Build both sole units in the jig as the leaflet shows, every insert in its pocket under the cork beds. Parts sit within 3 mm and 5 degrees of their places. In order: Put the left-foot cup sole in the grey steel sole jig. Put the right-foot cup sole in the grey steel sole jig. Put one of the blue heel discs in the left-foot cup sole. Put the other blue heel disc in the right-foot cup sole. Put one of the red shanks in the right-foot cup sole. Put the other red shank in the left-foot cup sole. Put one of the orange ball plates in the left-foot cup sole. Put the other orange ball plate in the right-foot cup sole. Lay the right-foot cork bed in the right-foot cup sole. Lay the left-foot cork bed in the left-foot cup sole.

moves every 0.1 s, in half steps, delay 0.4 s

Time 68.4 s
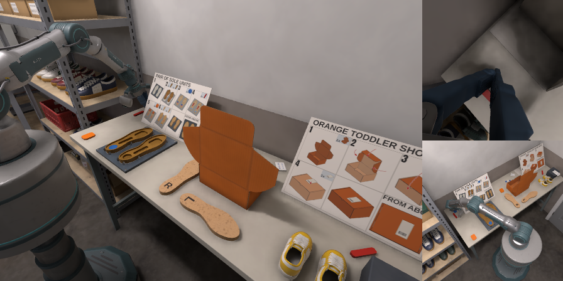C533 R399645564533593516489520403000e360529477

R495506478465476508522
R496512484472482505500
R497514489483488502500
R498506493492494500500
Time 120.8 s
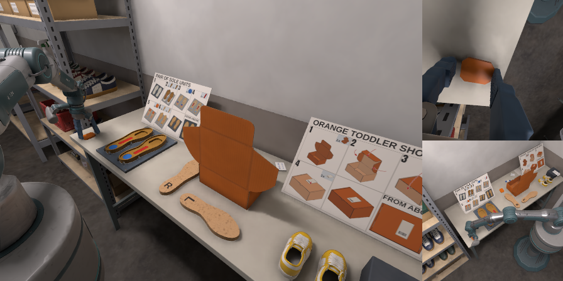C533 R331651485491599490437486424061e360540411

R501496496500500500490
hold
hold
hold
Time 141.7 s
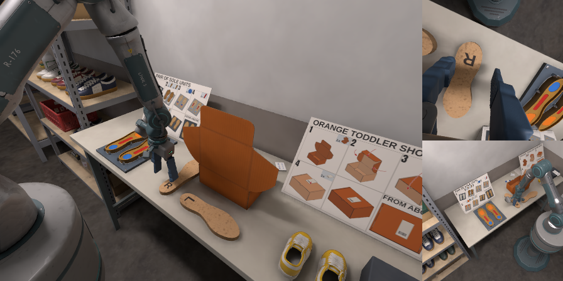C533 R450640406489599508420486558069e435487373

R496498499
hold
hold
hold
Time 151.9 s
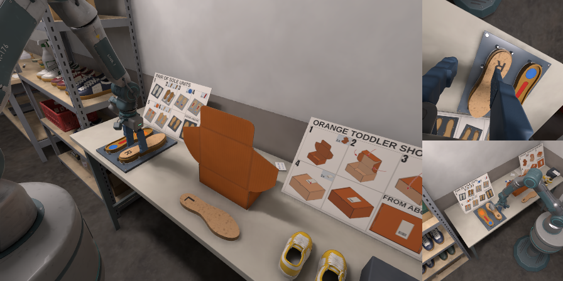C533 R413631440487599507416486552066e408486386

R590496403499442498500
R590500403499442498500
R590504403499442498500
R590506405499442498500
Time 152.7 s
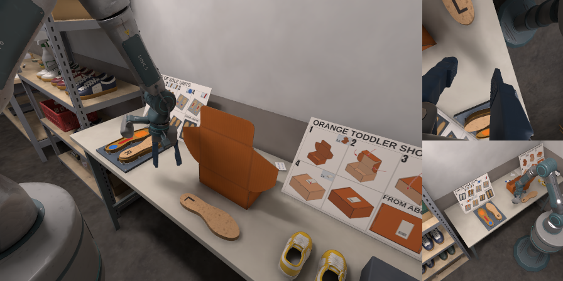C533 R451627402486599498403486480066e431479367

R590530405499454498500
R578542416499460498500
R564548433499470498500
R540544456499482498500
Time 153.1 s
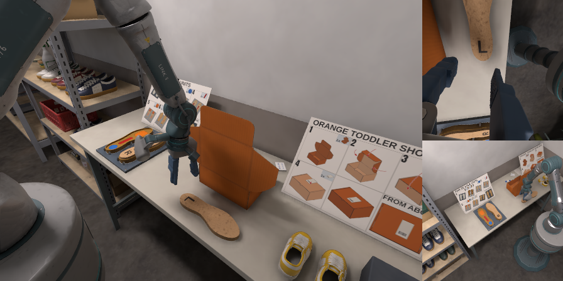C533 R472630381489599493421487440066e442481359

R520536476
R506520491
hold
hold
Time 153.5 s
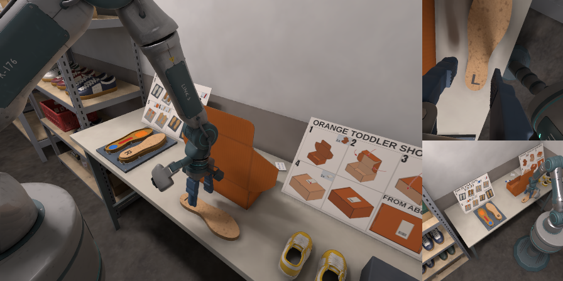C533 R487639365491599490438487422066e454488352

hold
hold
hold
R496498499
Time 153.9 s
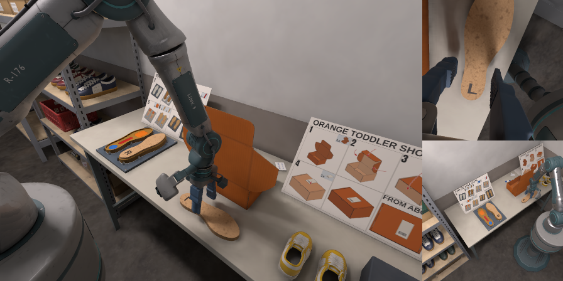C533 R489643364491599490440487421066e458492351

hold
R496498501
hold
hold
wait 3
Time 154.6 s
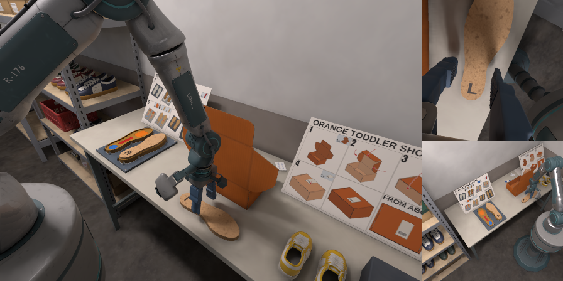C533 R488643364492599490439487421066e458492351

hold
R500506500
R501516502500498500500
R501520502
R500516500
R498512500
R498510500
R498508500
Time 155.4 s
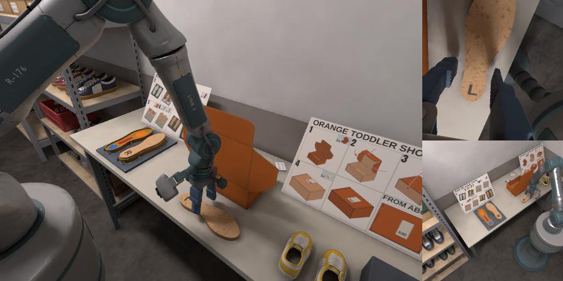C533 R489645364492599490440487421066e459493352

R498510500
R501510502
R503508505
R503502505
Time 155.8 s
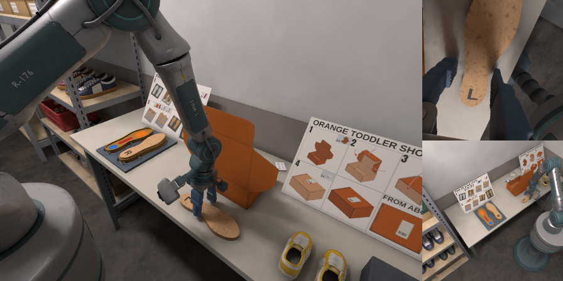C533 R489648364492599490440487421066e461496353

hold
R498498500
R496498499500500500478
hold
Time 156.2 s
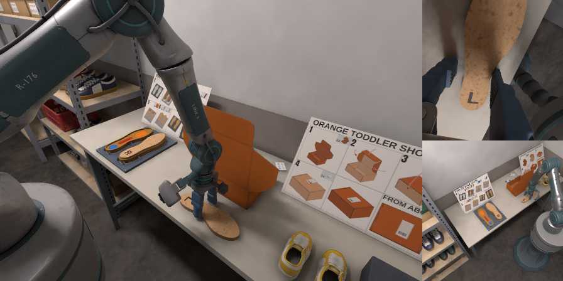C533 R489650365492599490440487421066e462498354

hold
hold
hold
hold
hold
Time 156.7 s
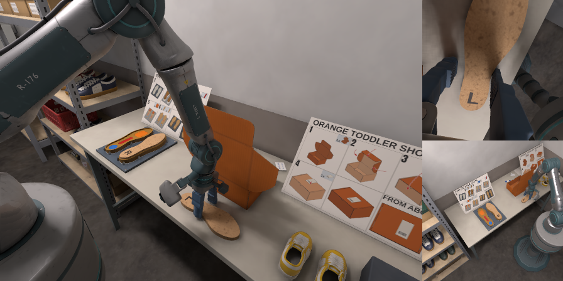C533 R490651365492599489440487421065e462498354

R498496500500500498490
hold
hold
hold
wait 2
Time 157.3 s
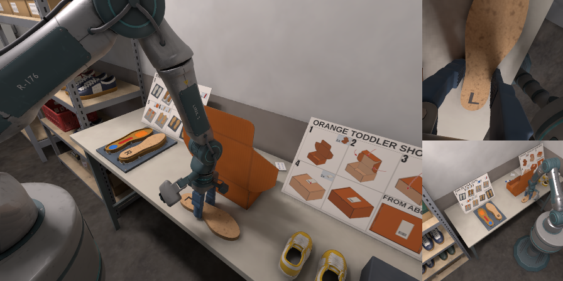C533 R490651365492599489440487421051e462498354

R499484498
R496468499
R487448509
R472436522
R448430543
R424434564
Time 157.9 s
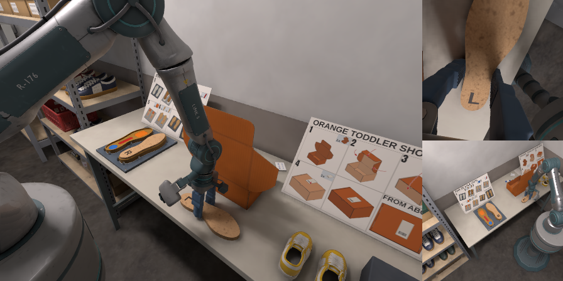C533 R490650365492599490440487421051e462497354

R406444582
R397454592
R394464595
R393470597501498502500
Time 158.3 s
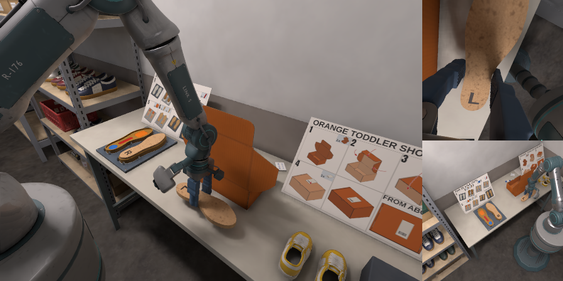C533 R485638370493599490440487421051e453488354

R395478600501490502500
R397484598501478502500
R405490594501458502500
R412492588501442502500
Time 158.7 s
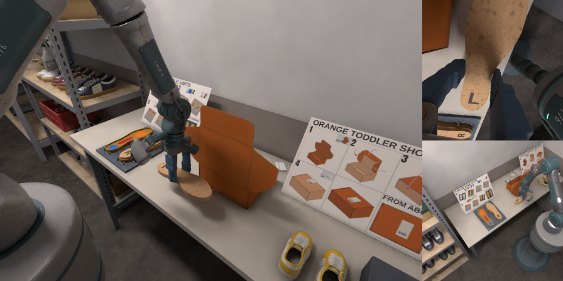C533 R465629387493599489440487421051e437480363

R423496580501434502500
R430498575501434502500
R432502574501430502500
R434504576502426500500
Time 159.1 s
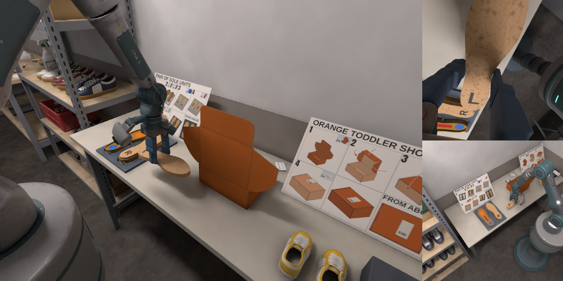C533 R445625407495599488453487413051e423479373

R435508579502426500500
R437510581502426500500
R442516585502426500500
R447522588502428500500
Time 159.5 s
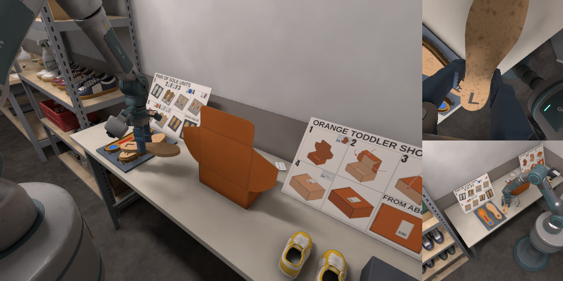C533 R431625421499599486492486401051e412482381

R462532585502438500500
R479538575502450500500
R499534555502466500500
R510524533504478501500
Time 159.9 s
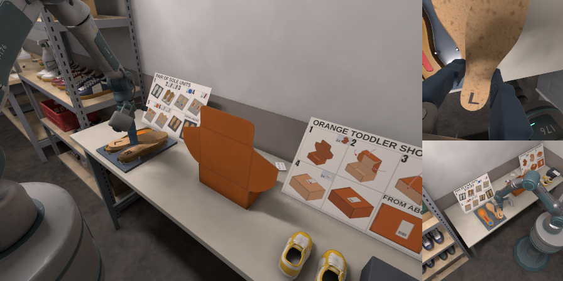C533 R417628440507599488549486414051e402488390

R512512511
hold
hold
R500496498500500500500
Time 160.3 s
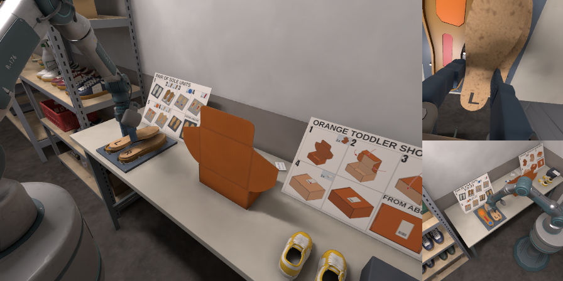C533 R411635456511599490577486438051e397499399

hold
hold
hold
hold
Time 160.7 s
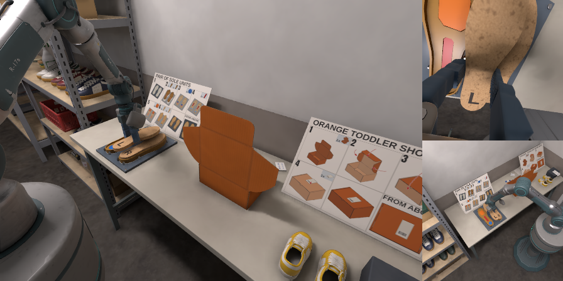C533 R412637457511599492579487441051e398500400

R503496497
hold
R503496497
hold
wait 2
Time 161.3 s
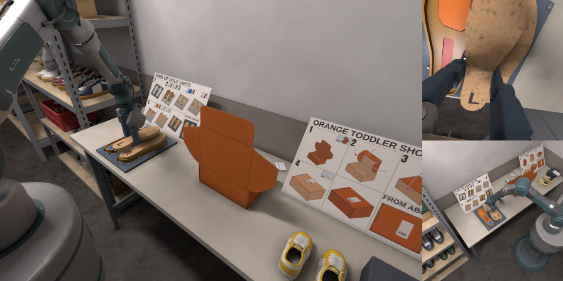C533 R412637457510599492579487441051e398500400

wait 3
R483498512502500499500
R464500530505500495500
R448502545506500493500
R445504546505500495500
R455504538505500495500
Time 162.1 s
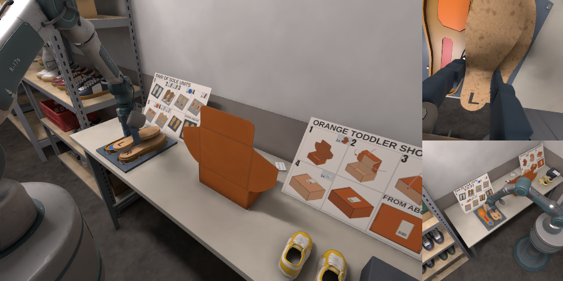C533 R413637457511599492579487441051e398500400

R470506528507500498500
R484508515
R494508507
R498508500
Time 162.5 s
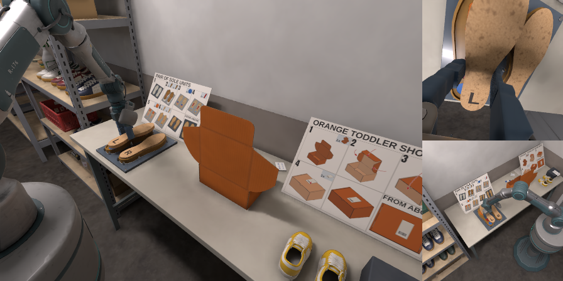C533 R402638466514599495579486440051e391504402

R499508496
R498506493
R496504493
R496504493
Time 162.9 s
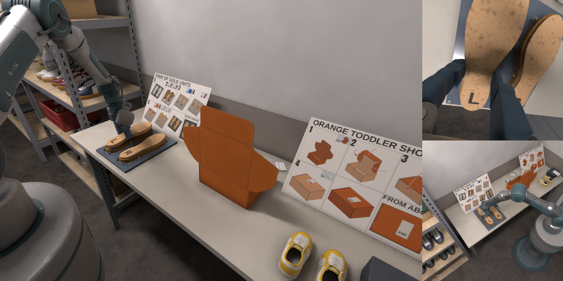C533 R399640470515599498579487440051e388507404

R498506493498500501500
R499506496495500503500
R501506496495498505500
R502506499495498505500
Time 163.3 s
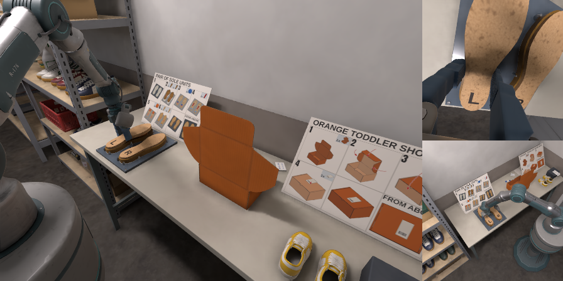C533 R398642469515599498579487440051e388508404

R502506499495500505510
R502504499497502503509
hold
hold
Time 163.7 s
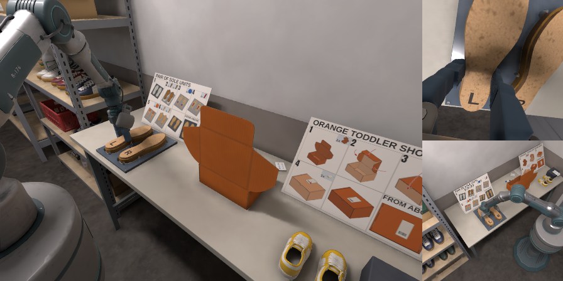C533 R398643468513599495579486440051e388509405

hold
R503494497
R503492495
R503492495
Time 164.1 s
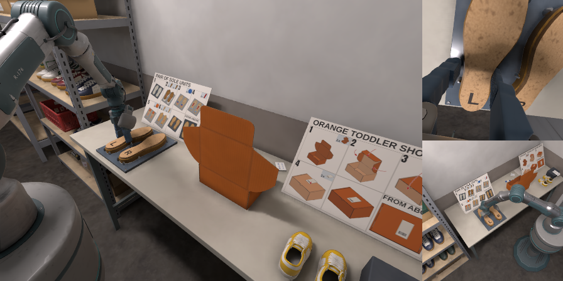C533 R398645469511599493579487441060e390511406

hold
hold
hold
R501486496
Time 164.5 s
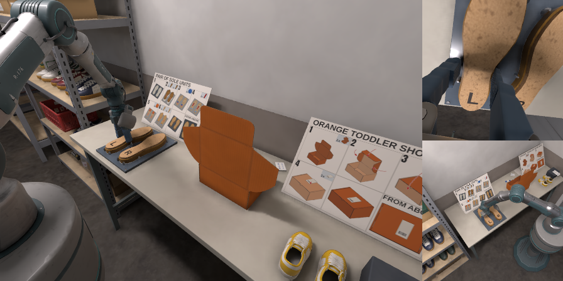C533 R398644468511599493579487440060e390511406

R501470496
R501446496
R501426496
R500402498
R500390498
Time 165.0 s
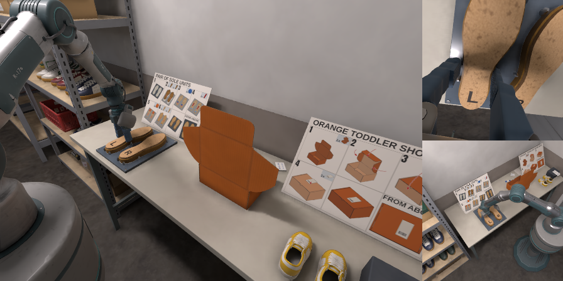C533 R399643468511599493579487440060e390510406

R500390498
R501400496
R501420496
R501444496
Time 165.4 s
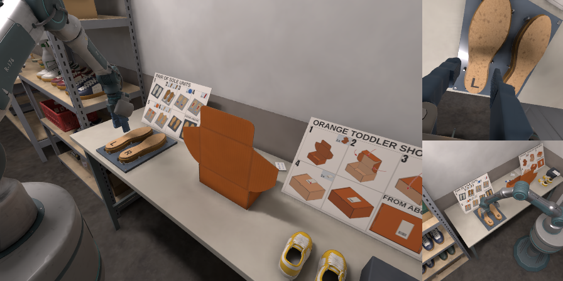C533 R399627468511599493579487440060e390501401

R502470499
hold
hold
R501498496
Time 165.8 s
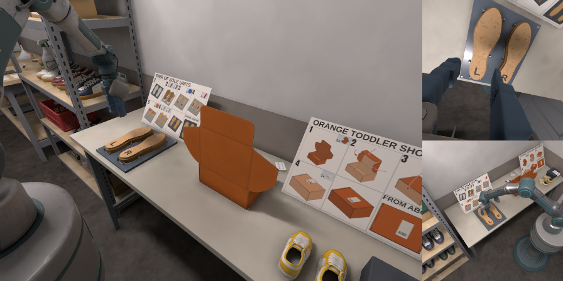C533 R399608468511599493579487440060e389491393

hold
R501496496500498500500
hold
R500498498500500500500
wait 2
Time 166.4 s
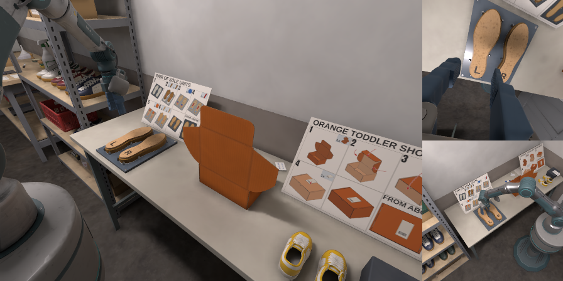C533 R399606468511599493579487440060e389489392

hold
hold
hold
hold
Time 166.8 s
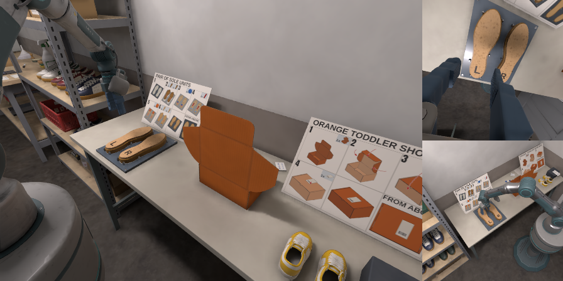C533 R399606468511599492579486441060e389490393

hold
hold
hold
hold
